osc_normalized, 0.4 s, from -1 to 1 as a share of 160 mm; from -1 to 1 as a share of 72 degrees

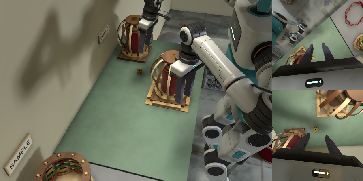R 527 -130 192, 14 -3 -99, 33 94 2, 70. L 339 300 277, 0 0 -100, 62 78 0, 40. Base. Camera 412 1019 958, 10 -73 -68, -99 -13 -1

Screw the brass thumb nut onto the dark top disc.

[0.140, -0.123, -0.506, 0.020, 0.086, -0.038, 0.09, 0.000, 0.000, 0.000, 0.000, 0.000, 0.000, 0.37, 0.000, 0.000, 0.000]
